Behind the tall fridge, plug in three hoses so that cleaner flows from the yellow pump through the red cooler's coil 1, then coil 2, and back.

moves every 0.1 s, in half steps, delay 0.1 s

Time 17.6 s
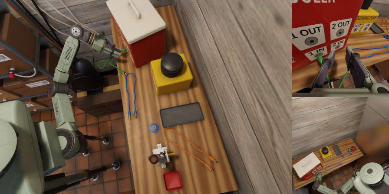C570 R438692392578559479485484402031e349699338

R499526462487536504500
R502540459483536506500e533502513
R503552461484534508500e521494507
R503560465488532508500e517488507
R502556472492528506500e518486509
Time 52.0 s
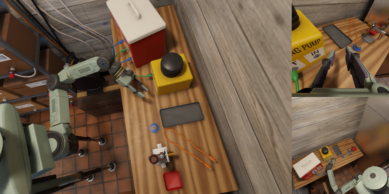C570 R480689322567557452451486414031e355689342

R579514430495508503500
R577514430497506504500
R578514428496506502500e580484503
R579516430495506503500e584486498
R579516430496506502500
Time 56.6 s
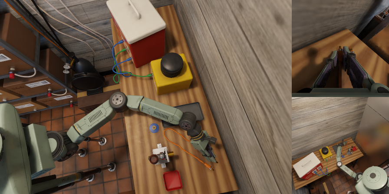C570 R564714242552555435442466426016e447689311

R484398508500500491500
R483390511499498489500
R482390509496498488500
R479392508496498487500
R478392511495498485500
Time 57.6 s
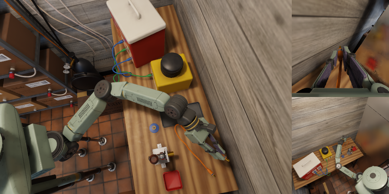C570 R554657248566537434438476425016e435667318

R475392512492498479500
R475394512490498480500
R473392513490498480500
R470394512490498480500
R470392515491498478500
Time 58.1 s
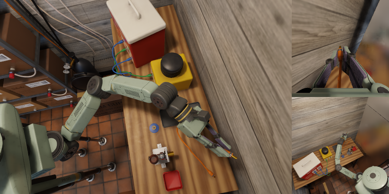C570 R547627251572519434436482425016e429660320

R470392520491500478500
R469396522489500478500
R466396526489498478500
R461398530492496479500
R458404541493496481500
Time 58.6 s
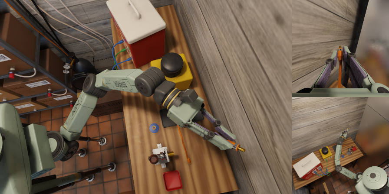C570 R538598257575498434434489426016e426656321

R454410552493494481500
R451424562494494483500
R447438573497492486500
R446466585501490493500
R447494591504488498500
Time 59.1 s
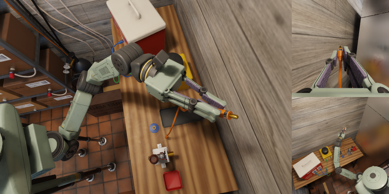C570 R525575272577483439437495422016e419653324

R448522593505486502500
R451544587507486505500
R455562576509486509500
R458574568511486513500
R460584560509486513500
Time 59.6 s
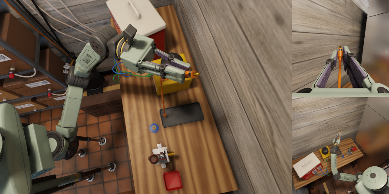C570 R510585298586490450450499414016e396660337

R463590552509486513500
R465596546508486516500
R465598542508486516500
R469598536508486516500
R470604535506486517500
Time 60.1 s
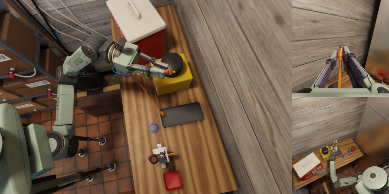C570 R501608310592503461461500408016e379667341

R470604530504488518500
R469604529504488518500
R472604525506488517500
R472606525507486519500
R474606524504486518500
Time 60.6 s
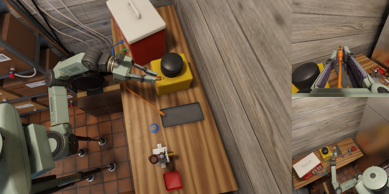C570 R492639320595520475474500403015e356675341

R473608522503486519500
R473606522503486519500
R474604524503486519500
R475606526503484519500
R477606525501484520500
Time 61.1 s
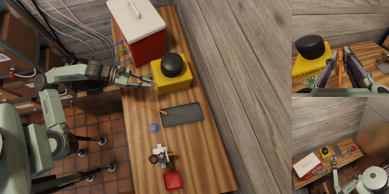C570 R485666325593535487487500401015e344677338

R478606524501482520500e470468479
R479606526502480521500e479456479
R484602526500476522500e492450484
R491592527499472521500e509452491
R499562521499474516500
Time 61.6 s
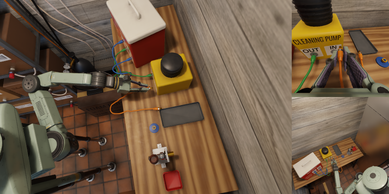C570 R480695333586551504505499400015e337669333

R506530513498480510500
R505510506500488504500
R501502502
hold
hold
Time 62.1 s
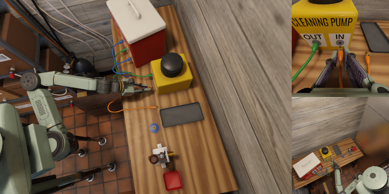C570 R480704336580558517520500402015e341663333

R511500504499502503500
R521500505
R520500504
R513498503
R511498504
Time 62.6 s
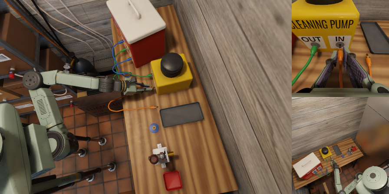C570 R483704337579559516519500402015e345663334

R513500503
R510500502
hold
hold
R513500503501500497500
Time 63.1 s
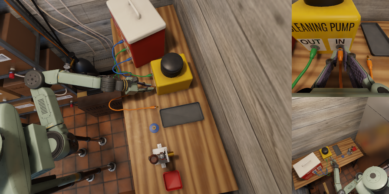C570 R485704337579559516520500402015e347663335

R521500503
R526498503502502495500
R529498504503502492500
hold
R524498504
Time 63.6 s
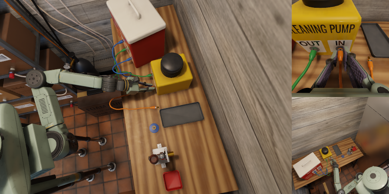C570 R487704338579559516519500402015e349663336

R521496503501502497500
R521496503500502500500
R521496501499502498500e517494503
hold
hold
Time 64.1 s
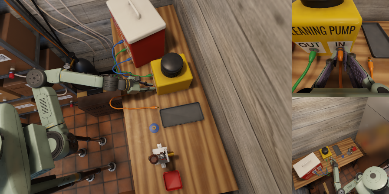C570 R488704338578561515519500402015e350661335

R512498501
R504500500501500493500
R499500498500500496500
R497500499
R496500497
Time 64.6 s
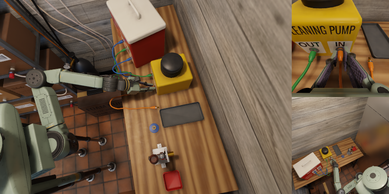C570 R488704338579560516520500402015e349662335

hold
hold
R500500500500500500500
hold
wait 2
R498500501500500500515
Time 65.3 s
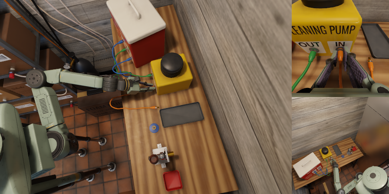C570 R488704338579559516519500402015e349662335

hold
hold
hold
hold
hold
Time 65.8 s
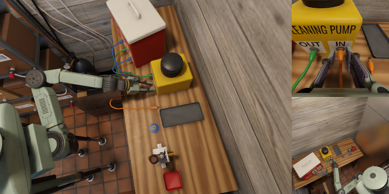C570 R487704338579559516520500402031e349662335

R498494496
R492478493498502501500e490516503
R488466481494504501500e487530506
R491464460486506498500e488522504
R498478436479510495500
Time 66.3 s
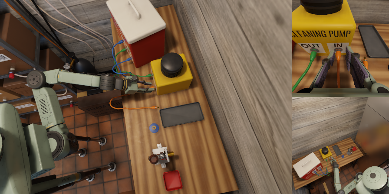C570 R486699335579560512518496402031e347665336

R504504427476512496500
R510528426471514496500
R512544429472512498500
R509550442477510498500
R505544464482508500500
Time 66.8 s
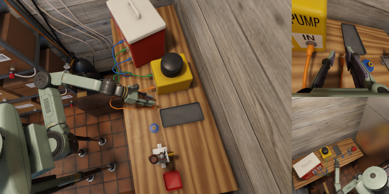C570 R487704315581558490507473404031e349674339

R503534483487506502500
hold
R500504500
hold
hold
R502516499500502500500
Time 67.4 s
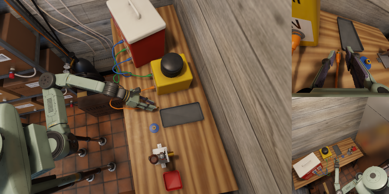C570 R488710312580557483504466406031e350680340

R503530496
R501528497500502500500
R500520500
R500510500
R500506500
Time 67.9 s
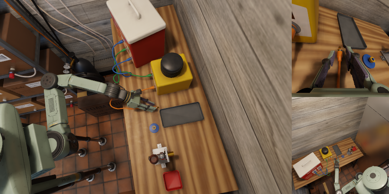C570 R488715312580557481502466406031e350683341

R500504500500500500500
hold
hold
R500504500500500500470
hold
hold
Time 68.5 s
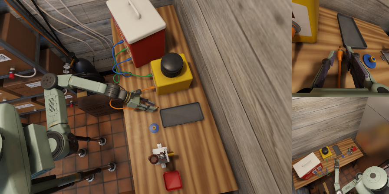C570 R488715312581556482502466406030e350684341

hold
hold
hold
hold
hold
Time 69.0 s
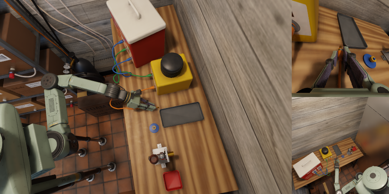C570 R488716311581556481502466406016e350684341

hold
hold
R495484509501498502500
R489464519503496501500
R478446531507492501500
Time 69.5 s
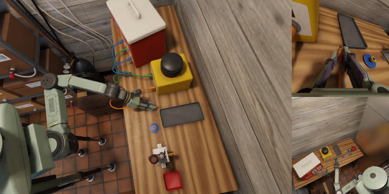C570 R488715312580557482503466406016e350683340

R467438546511486499500
R456438560513480500500
R449442568515478499500
R446450571516478501500
R445456574515478504500
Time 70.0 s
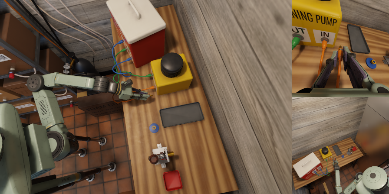C570 R478699326582558500516476404016e338673334

R445462579513480505500
R444468581512482505500
R445476583508482507500
R445482583506484508500
R444484581506488508500
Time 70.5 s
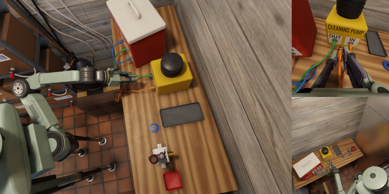C570 R463689348577560521535488407016e327667326

R442486582507490505500e478500482
R441486583506492504500
R442486582508494503500
R450488583508496503500
R460492578507496501500
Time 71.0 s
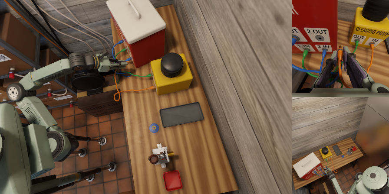C570 R447685370572562532543496410016e320670322

R483496564505496502500
R504500545
R512502523503498501500
R504500507
hold
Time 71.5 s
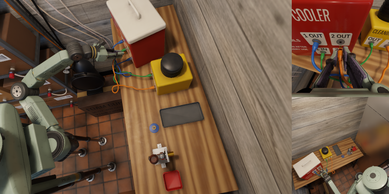C570 R443684385571561536545500411016e322672324

hold
hold
hold
hold
R502500499
hold
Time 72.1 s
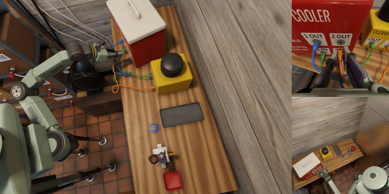C570 R443684385571561536545500411016e322672324

hold
hold
R508500503502498499500
R515500508501498497500
R515502508
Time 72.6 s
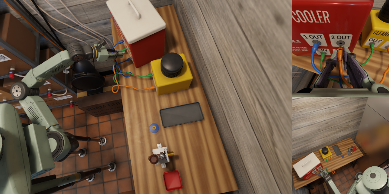C570 R445684385571560537546500411016e323671324

R512500505
R510498506
R512498505
R508500503
R504500503
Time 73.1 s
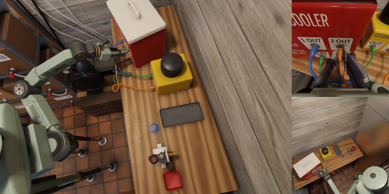C570 R448684387571560537546500411016e326671326

R504500503502500499500
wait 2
R512500505
R521500507503500496500
R527500509504502494500
R530500507504502494500
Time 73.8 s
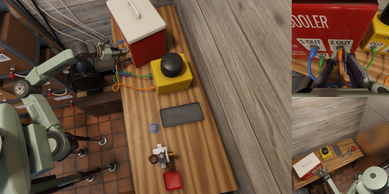C570 R449684388571560537547500412016e327671327

R529500508504502494500
hold
R523500506503502496500
R522498505500502500500
R510500502500500500500
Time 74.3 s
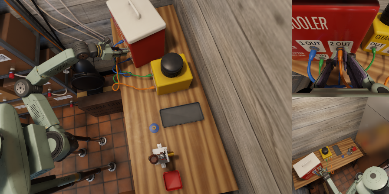C570 R450684388570561537546500411016e328670328

R497502499
R495502498501500497500
hold
hold
hold
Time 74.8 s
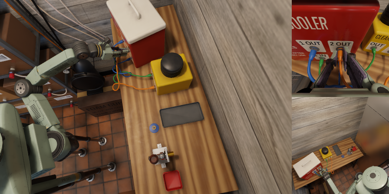C570 R450684388571560537546500411016e328671327

hold
hold
R500500500500500500500
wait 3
R498500501500500500515
hold
hold
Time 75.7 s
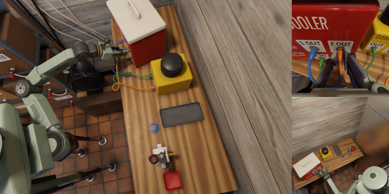C570 R450684388571560537546500411019e327671327

hold
hold
hold
R496494496
R484480490
R473460486497500499500
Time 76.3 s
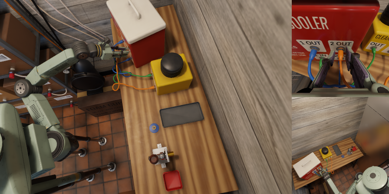C570 R449683388571560537546500411031e326670326

R466436481496498497500
R465420479497496499539
R469410482500496500500
R466412486502496499500
R453428486504498500500
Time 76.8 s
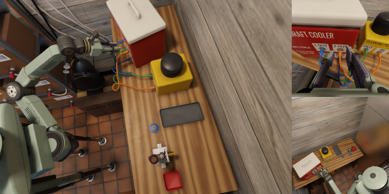C570 R441666383571559538548498413037e323664322

R445454485
R454486480501504502500
R472510480497506504500
hold
R498504496
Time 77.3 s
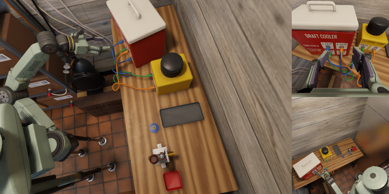C570 R429656378571560538547500412070e317663316

R500502500500502500500
hold
hold
hold
hold
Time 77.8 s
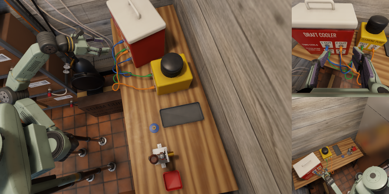C570 R429657378571560537546500411070e317664316

hold
hold
hold
hold
hold
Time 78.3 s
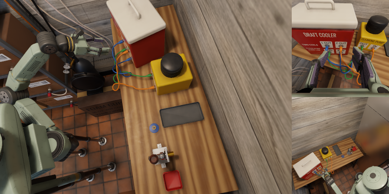C570 R429657378571560537546500411070e317664316

hold
hold
hold
hold
hold
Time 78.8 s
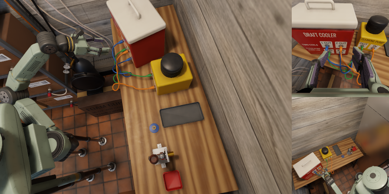C570 R429657378571560537546500411070e317664316

done
